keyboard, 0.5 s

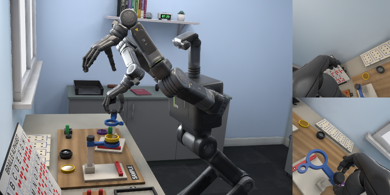R -127 489 1572, 1 100 1, -96 1 -26, 36, tips 15 21 125, 24 72 126, 6 73 125, -10 41 62, -22 40 55. L -167 226 1274, 0 100 0, 91 0 42, 96, tips 15 12 123, 21 -106 124, 4 -106 125, -13 -107 122, -28 -104 102. Base. Camera 669, 2 25 97, 100 -7 0

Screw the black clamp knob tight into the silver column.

R> w1 q50 ring 0 0 2 little 0 -1 3 L> w1
